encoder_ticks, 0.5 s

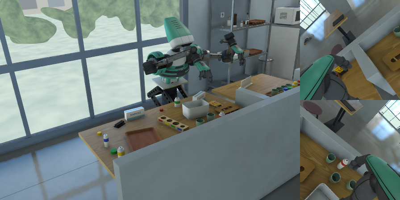R joints 116 45 -79 106 72 -87 59, 567 -119 280, 1 1 -100, 100 2 1, 81, tips 15 -2 124, 24 92 126, 6 96 125, -10 40 66, -21 39 59. L joints 80 62 -27 117 71 -104 37, 499 282 313, 2 0 -100, -100 2 -2, 81, tips 15 2 124, 24 -92 126, 6 -96 125, -10 -40 66, -22 -39 59. Torso joints 161. Base. Camera 1889 -1398 913, -78 48 -39, 54 84 -6
3369,2560,1149,3252,2866,1056,2720,81,15,-2,124,24,92,126,6,96,125,-10,40,66,-21,39,59,2958,2758,1739,3385,2852,870,2471,81,15,2,124,24,-92,126,6,-96,125,-10,-40,66,-22,-39,59,161,0,0,2048

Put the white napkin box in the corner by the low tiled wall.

3333,2842,1169,3425,2914,1144,2589,40,15,20,124,24,74,126,6,73,125,-10,40,66,-21,39,59,2947,2620,1622,3502,2725,861,2635,39,15,-20,124,24,-69,126,6,-73,125,-10,-40,66,-22,-39,59,160,0,0,2048
